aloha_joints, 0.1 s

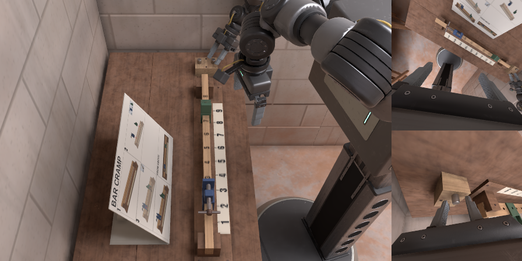R joints -5 83 -86 71 42 22 82, 240 -671 71, 61 23 -76, -35 94 1, 40. L joints 136 -7 -103 103 -58 40 -154, 382 -61 511, 0 0 -100, 0 -100 0, 110. Torso joints 922. Base. Camera 695 511 1251, -18 -57 -80, -95 30 1
[2.380, -0.124, -1.806, 1.795, -1.018, 0.701, -2.688, 1.00, -0.083, 1.440, -1.502, 1.242, 0.735, 0.389, 1.433, 0.37, 0.922, 0.000, 0.000, 0.000]

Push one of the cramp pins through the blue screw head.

[2.380, -0.123, -1.806, 1.796, -1.018, 0.701, -2.688, 1.00, -0.081, 1.432, -1.500, 1.234, 0.729, 0.387, 1.432, 0.37, 0.922, 0.000, 0.000, -0.001]
